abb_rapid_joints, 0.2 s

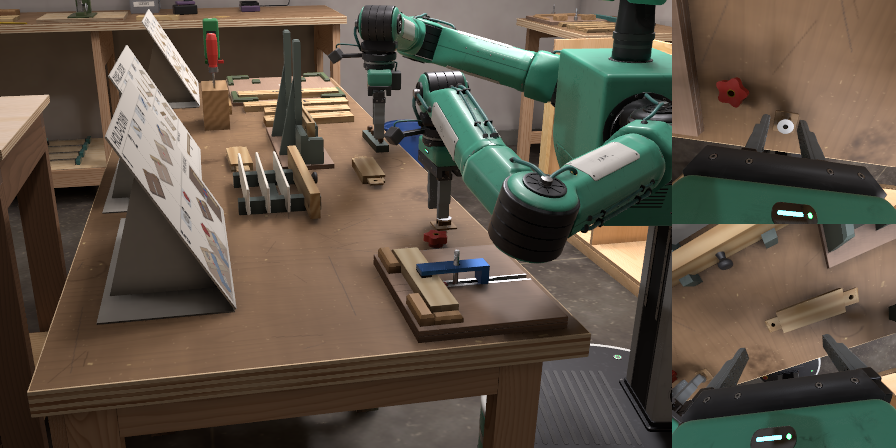R joints 103 28 -82 102 104 -101 76, 534 -75 126, 0 0 -100, 0 -100 0, 110. L joints 85 50 -70 128 98 -104 92, 431 193 41, -1 -2 -100, 22 -98 1, 41. Torso joints 393. Base. Camera 578 1480 503, 3 -93 -36, -100 -3 -1
T_ROB_R: MoveAbsJ [103.4,28.4,-82.2,101.7,104.4,-100.9,75.6], vmax, fine, tool0;
T_ROB_R: g_MoveTo 110.0;
T_ROB_L: MoveAbsJ [84.7,49.6,-69.9,128.4,98.0,-103.9,91.8], vmax, fine, tool0;
T_ROB_L: g_MoveTo 41.0;
Set_torso [393.3];
Set_base [0.0,0.0,0.0];

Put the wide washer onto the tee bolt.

T_ROB_R: MoveAbsJ [103.1,28.4,-82.4,101.9,104.2,-100.7,75.6], vmax, fine, tool0;
T_ROB_L: MoveAbsJ [83.9,49.5,-71.7,130.4,96.5,-102.0,93.7], vmax, fine, tool0;
Set_torso [396.5];
Set_base [-0.2,-0.1,0.0];
